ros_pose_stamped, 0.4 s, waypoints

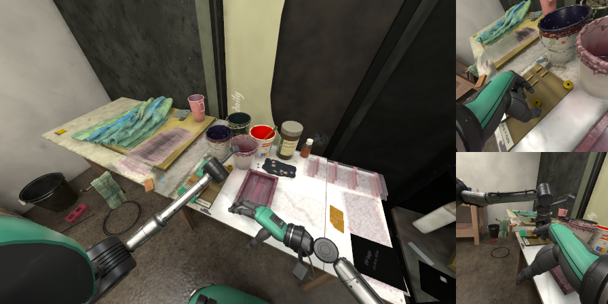R 329 61 93, -13 70 -70, 61 61 50, 96, tips 15 -12 123, 21 106 124, 4 106 125, -13 107 122, -28 104 102. L 525 221 50, 25 -13 -96, -47 -88 0, 22, tips 16 -20 124, 15 -71 125, 6 -43 74, -10 -40 65, -21 -39 59. Base. Camera 140 25 595, 69 23 -69, 29 -96 -4
right_pose: {position: {x: 0.3290, y: 0.0607, z: 0.0929}, orientation: {x: -0.275, y: -0.880, z: -0.343, w: 0.181}}
right_gripper: {position: 0.0960}
right_thumb: {thumb_x: 0.0150, thumb_y: -0.0121, thumb_z: 0.1231}
right_index: {index_x: 0.0211, index_y: 0.1057, index_z: 0.1242}
right_middle: {middle_x: 0.0040, middle_y: 0.1063, middle_z: 0.1253}
right_ring: {ring_x: -0.0125, ring_y: 0.1067, ring_z: 0.1216}
right_little: {little_x: -0.0281, little_y: 0.1044, little_z: 0.1022}
left_pose: {position: {x: 0.5246, y: 0.2206, z: 0.0505}, orientation: {x: 0.961, y: -0.238, z: 0.136, w: 0.033}}
left_gripper: {position: 0.0223}
left_thumb: {thumb_x: 0.0155, thumb_y: -0.0200, thumb_z: 0.1241}
left_index: {index_x: 0.0153, index_y: -0.0712, index_z: 0.1252}
left_middle: {middle_x: 0.0064, middle_y: -0.0435, middle_z: 0.0735}
left_ring: {ring_x: -0.0098, ring_y: -0.0403, ring_z: 0.0655}
left_little: {little_x: -0.0210, little_y: -0.0390, little_z: 0.0588}
base: {forward: 0.0000, left: 0.0000, turn_left: 0.000}

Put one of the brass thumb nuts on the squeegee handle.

right_pose: {position: {x: 0.3289, y: 0.0608, z: 0.0929}, orientation: {x: -0.275, y: -0.880, z: -0.343, w: 0.181}}
right_thumb: {thumb_x: 0.0149, thumb_y: -0.0120, thumb_z: 0.1231}
right_ring: {ring_x: -0.0126, ring_y: 0.1067, ring_z: 0.1216}
left_pose: {position: {x: 0.5240, y: 0.2203, z: 0.0376}, orientation: {x: 0.960, y: -0.242, z: 0.136, w: 0.034}}
left_gripper: {position: 0.0249}
left_thumb: {thumb_x: 0.0155, thumb_y: -0.0191, thumb_z: 0.1242}
left_index: {index_x: 0.0153, index_y: -0.0734, index_z: 0.1257}
left_middle: {middle_x: 0.0064, middle_y: -0.0434, middle_z: 0.0750}
left_ring: {ring_x: -0.0106, ring_y: -0.0403, ring_z: 0.0659}
left_little: {little_x: -0.0206, little_y: -0.0390, little_z: 0.0592}
base: {forward: -0.0001, left: 0.0002, turn_left: 0.000}
